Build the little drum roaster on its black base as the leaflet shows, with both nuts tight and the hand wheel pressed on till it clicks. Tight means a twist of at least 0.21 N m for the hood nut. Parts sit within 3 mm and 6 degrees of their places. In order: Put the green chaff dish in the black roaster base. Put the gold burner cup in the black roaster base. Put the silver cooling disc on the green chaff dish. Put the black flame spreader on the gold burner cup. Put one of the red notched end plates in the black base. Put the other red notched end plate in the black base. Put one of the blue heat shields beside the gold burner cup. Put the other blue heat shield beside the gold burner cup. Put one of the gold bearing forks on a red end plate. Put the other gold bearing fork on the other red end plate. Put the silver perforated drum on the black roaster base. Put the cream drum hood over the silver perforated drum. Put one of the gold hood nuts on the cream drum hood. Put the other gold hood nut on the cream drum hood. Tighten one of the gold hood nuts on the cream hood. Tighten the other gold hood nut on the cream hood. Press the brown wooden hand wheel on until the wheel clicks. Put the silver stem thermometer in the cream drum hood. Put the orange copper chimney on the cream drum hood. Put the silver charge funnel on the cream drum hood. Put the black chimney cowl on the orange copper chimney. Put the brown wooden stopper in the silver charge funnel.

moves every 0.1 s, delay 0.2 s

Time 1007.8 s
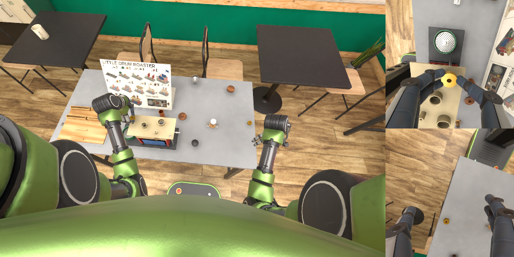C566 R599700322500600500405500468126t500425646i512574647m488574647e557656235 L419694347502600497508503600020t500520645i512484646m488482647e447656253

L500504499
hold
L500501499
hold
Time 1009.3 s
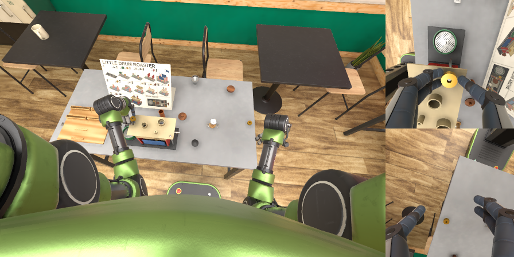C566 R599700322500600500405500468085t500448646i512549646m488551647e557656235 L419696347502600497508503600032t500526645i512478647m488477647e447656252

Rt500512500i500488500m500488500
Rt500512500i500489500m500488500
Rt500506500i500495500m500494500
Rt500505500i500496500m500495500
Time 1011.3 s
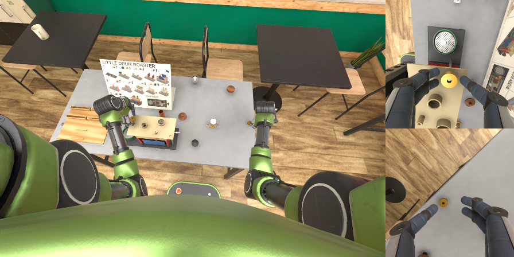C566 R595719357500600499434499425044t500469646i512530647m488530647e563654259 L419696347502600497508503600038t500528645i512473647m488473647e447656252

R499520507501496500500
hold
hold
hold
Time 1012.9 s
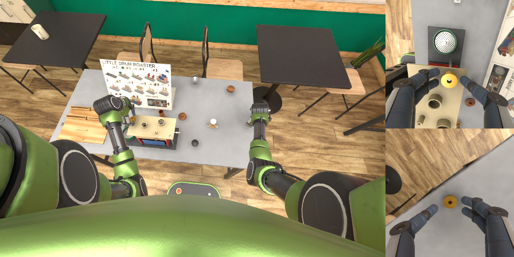C566 R594733364500600500443500418044t500469646i512530647m488530647e565651269 L419696347502600497508503600038t500528645i512473647m488473647e447656252

hold
hold
hold
hold
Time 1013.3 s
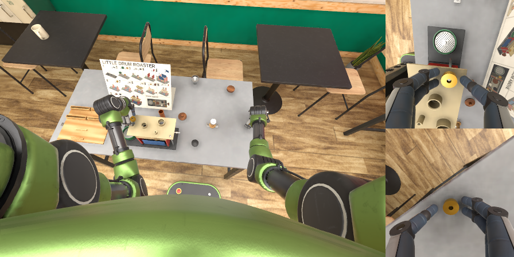C566 R594738364500600500443500418044t500469646i512530647m488530647e566650271 L419696346502600497508503600038t500528645i512473647m488473647e447656252

Rt500505500i500495500m500495500
Ri500494500m500494500
Rt500505500m500494500
Rt500505500i500494500m500494500
Rt500505500i500494500m500494500
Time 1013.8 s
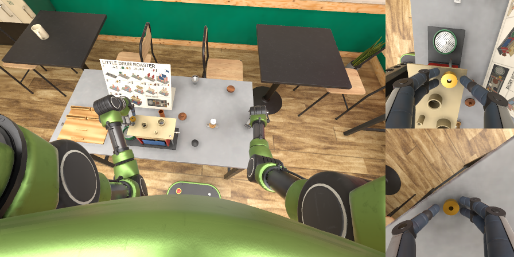C566 R594739364500600500443500418035t500473646i512525647m488526647e566650272 L419696346502600497508503600038t500528645i512473647m488473647e447656252

Rt500505500i500494500m500494500
Rt500505500i500494500m500494500
Rt500501500i500494500m500494500
Rt500506498i500495498m500495498
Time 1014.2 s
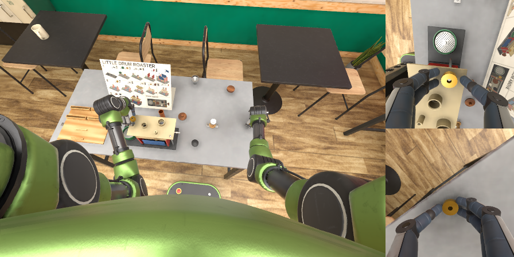C566 R594739364500600500443500418024t500478646i512520647m488520647e566650272 L419696346502600497508503600038t500528645i512473647m488473647e447656252

Rt500512495i500492496m500492496
R499497499t500518493i500489495m500489495
R496484498
R489471496500498500500i500488496m500488496
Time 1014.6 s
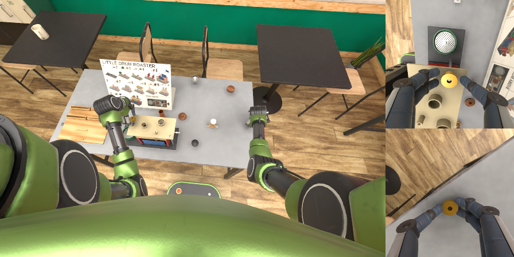C566 R594739364500600500443500418021t500480645i512518647m488518647e566650272 L419696346502600497508503600038t500528645i512473647m488473647e447656252

R472464490500495500500i500487496
R455464485500491500500
R442468480500488500500
R436471479500487500500
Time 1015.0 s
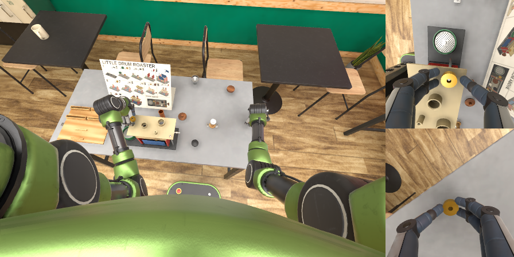C566 R589730363500600500446500416020t500481645i512518647m488518647e564652267 L419696346502600497508503600038t500528645i512473647m488473647e447656251

R434473479500486501500
R434474479499485501500
R434474478499484501500
R434474478499483501500
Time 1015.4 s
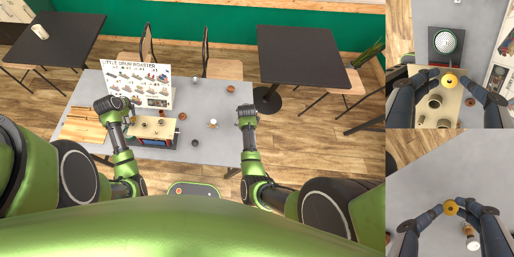C566 R568720356501600501459501409020t500481645i512518647m488518647e559655255 L419696347502600497508503600038t500528645i512473647m488473647e447656252

R434474478500483501500
R434474478500483501500
R434474478500483501500
R434474478499482500500
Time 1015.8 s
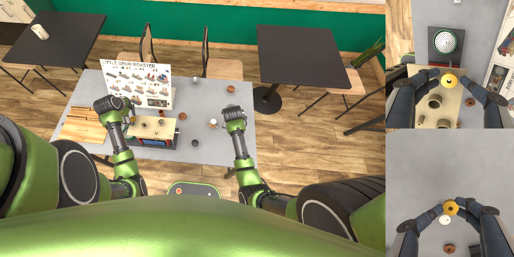C566 R547712349501600500477501403020t500481645i512518647m488518647e557656247 L419696347502600497508503600038t500528645i512473647m488473647e447656252

R433474479499482500500
R433474479499482501500
R433474479500482501500
R434474479500482501500
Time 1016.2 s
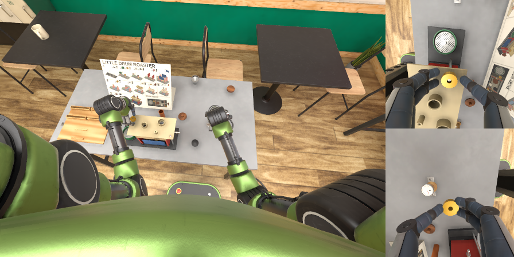C566 R525703342501600500497500400020t500481645i512518647m488518647e557656244 L419696347502600497508503600038t500528645i512473647m488473647e447656252

R434474479500482501500
R434474479500483501500
R433474478499483501500
R433474478499484501500
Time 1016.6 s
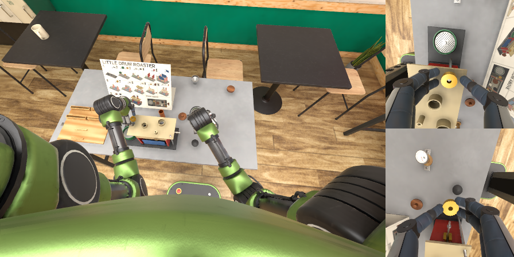C566 R504695335501600501517501401020t500481645i512518647m488518647e554656246 L419696347502600497508503600038t500528645i512473647m488473647e447656252

R433476478499484501500
R437482479500485500500
R452496484500489500500
R470510489500493501500
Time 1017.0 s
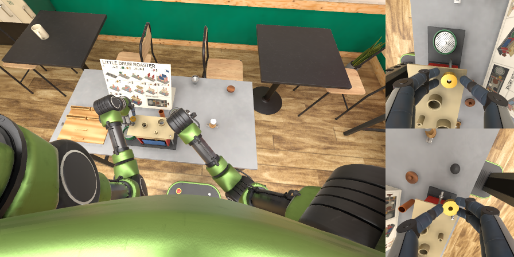C566 R482687327500600500535500406020t500481645i512518647m488518647e548655251 L419696347502600497508503600038t500528645i512473647m488473647e447656252

R486513494
hold
hold
hold
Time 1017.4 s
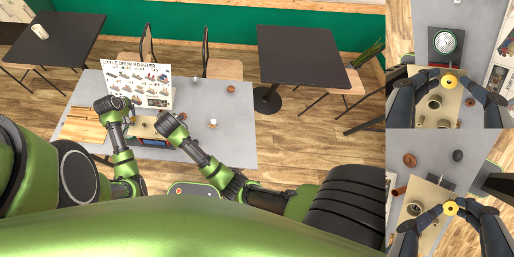C566 R471689324500600500542500409020t500481645i512518647m488518647e543654253 L419696347502600497508503600038t500528645i512473647m488473647e448656252

hold
Rt500514495i500487495m500487495
hold
hold
hold
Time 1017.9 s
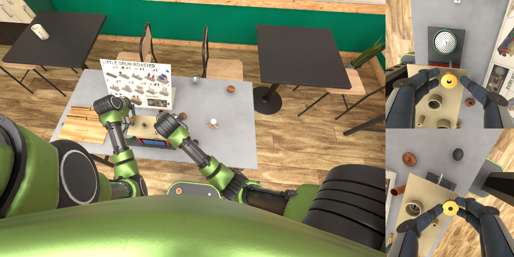C566 R471690324500600500543500410020t500481645i512518647m488518647e543654253 L419696347502600497508503600038t500528645i512473647m488473647e447656252

hold
hold
R502499499
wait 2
R502500498500500499500
R502501498
R502502498500500498500
